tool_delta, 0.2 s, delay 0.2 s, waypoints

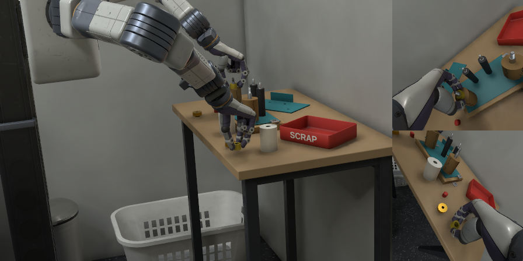R 67 511 1612, 0 100 1, 75 0 66, 14, tips 15 31 124, 24 60 126, 6 61 125, -10 43 56, -22 42 51. L 83 431 1976, 0 100 0, -97 0 -23, 27, tips 15 -26 124, 24 -67 125, 7 -68 125, -10 -40 66, -21 -39 60. Base. Camera 540, -2 28 96, 100 8 0

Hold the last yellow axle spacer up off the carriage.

R500500512499502500486t501512497i499493498m500495498r500500500l501499500 L500500500499499498484t500492500i500509500m500509500r500500500l500500500 B500500500
